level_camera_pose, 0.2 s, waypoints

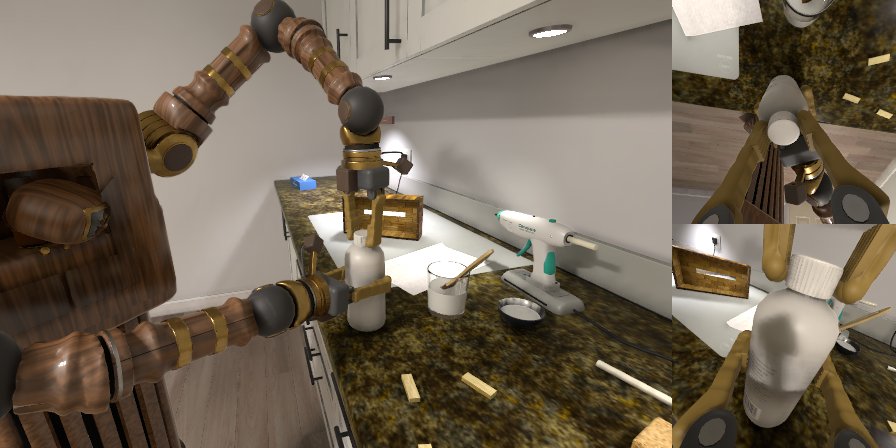R 43 281 554, 71 13 69, 69 0 -72, 72. L 41 195 551, 0 100 0, 61 0 -79, 34. Camera 378, -1 30 95, 100 4 0
R511570388571513569569500428072 L510549388500600500561500421034

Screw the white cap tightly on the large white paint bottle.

R510569389569514571572500430066 L510549388500600500551500414020
